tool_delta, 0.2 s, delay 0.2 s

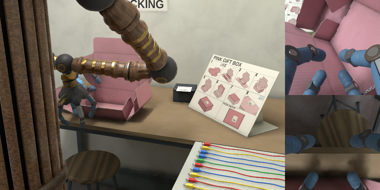R -299 592 1437, 9 97 24, -43 -18 89, 89, tips 0 -55 179, 55 0 179, 1 54 179, -54 0 179. L -250 498 1657, 87 45 -21, -37 31 -88, 40, tips 0 30 179, 30 0 179, 0 -30 179, -29 0 179. Base. Camera 626, 0 32 95, 100 1 0

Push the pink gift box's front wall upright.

R482519491500500500501t500499500i500500500m498502500r500500500 L494500502500502500501t500500500i500500501m500501500r481501505
